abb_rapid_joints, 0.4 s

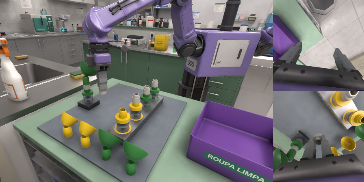R joints 152 24 -65 84 39 -76 23, 296 -685 148, 0 0 -100, 97 25 0, 20. L joints 152 13 56 91 1 -101 86, 423 18 282, 0 0 -100, 0 100 0, 94. Torso joints 731. Base. Camera 810 -666 371, -88 19 -44, 20 98 4
T_ROB_R: MoveAbsJ [152.4,23.5,-64.6,84.4,38.7,-75.6,22.8], vmax, fine, tool0;
T_ROB_R: g_MoveTo 19.9;
T_ROB_L: MoveAbsJ [151.9,12.6,56.5,90.9,0.9,-100.5,86.3], vmax, fine, tool0;
T_ROB_L: g_MoveTo 94.0;
Set_torso [731.3];
Set_base [0.0,0.0,0.0];

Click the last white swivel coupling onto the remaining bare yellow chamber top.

T_ROB_R: MoveAbsJ [145.7,17.4,-54.9,78.8,43.3,-81.4,36.5], vmax, fine, tool0;
T_ROB_R: g_MoveTo 0.0;
T_ROB_L: MoveAbsJ [151.9,12.6,56.5,91.0,0.8,-100.3,86.3], vmax, fine, tool0;
Set_base [0.1,0.0,0.0];
